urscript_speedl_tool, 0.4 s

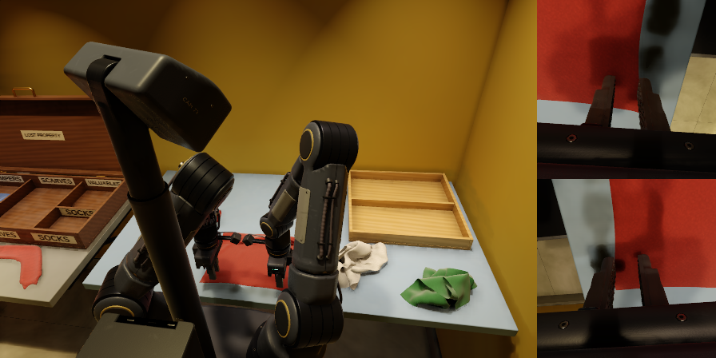R -20 819 679, 0 100 0, 17 0 98, 22. L -223 819 719, 0 100 0, -18 0 -98, 22. Base. Camera 1634, -4 56 83, 100 7 0

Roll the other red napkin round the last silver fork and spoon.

speedl(in_tool([-0.001, 0.003, 0.031, 0.00, 0.00, 0.00]), a=5) # right
rq_move(204) # right
speedl(in_tool([0.000, -0.003, 0.032, 0.00, 0.00, 0.00]), a=5) # left
rq_move(205) # left
set_base([0.000, 0.000, 0.000])
